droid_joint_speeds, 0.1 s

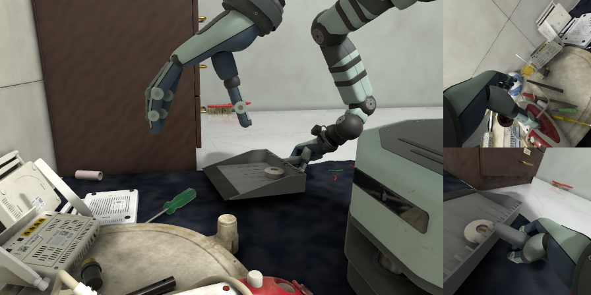R joints 46 74 14 93 -69 49 -12, 171 -552 40, 52 9 -85, 20 -98 1, 0, tips 3 21 105, 16 29 85, 3 27 73, -7 23 66. L joints 123 -6 60 106 62 12 20, 466 -39 297, 0 0 -100, -100 0 0, 81, tips 13 10 103, 18 -89 104, 3 -89 105, -11 -90 102. Torso joints 80. Camera 487 325 368, -11 -95 -27, -99 12 -1

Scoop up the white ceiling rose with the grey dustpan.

[-0.06, -0.10, 0.04, -0.13, 0.21, 0.04, 0.20, 1.00, 0.000, 0.000, 0.000, 0.000, 0.000, 0.000, 0.000, 0.000, 0.000, 0.000, 0.000, 0.000, 0.00, 0.00, 0.00, 0.00, 0.00, 0.00, 0.00, 0.00, 0.000, 0.000, 0.000, 0.000, 0.000, 0.000, 0.000, 0.000, 0.000, 0.000, 0.000, 0.000, 0.000]
